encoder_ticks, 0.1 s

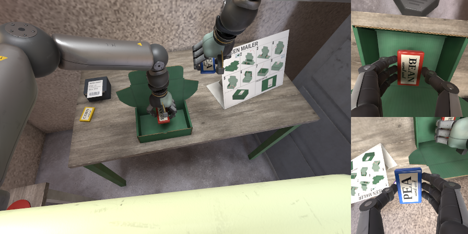R joints 117 40 -108 114 -72 -5 74, 586 -171 1148, 42 4 -91, 0 100 5, 49, tips 0 -34 144, 23 33 146, 0 33 146, -23 33 146. L joints 91 7 -115 82 -66 4 81, 531 11 914, 0 0 -100, -9 100 0, 49, tips 0 34 145, 23 -33 147, 0 -33 146, -23 -33 146. Torso joints 829. Base. Head -6 58. Camera 125 -8 1540, 52 -5 -85, -10 -100 0
3377,2503,820,3346,1232,1992,2891,49,0,-34,144,23,33,146,0,33,146,-23,33,146,3087,2127,743,2983,1301,2097,2971,49,0,34,145,23,-33,147,0,-33,146,-23,-33,146,829,0,0,2048,1983,2712

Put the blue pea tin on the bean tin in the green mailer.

3377,2503,820,3347,1232,1992,2891,35,0,-21,142,23,26,145,0,26,146,-23,26,145,3036,2112,720,2938,1336,2068,2948,34,0,21,142,23,-26,146,0,-26,145,-23,-25,145,829,0,0,2048,1981,2712
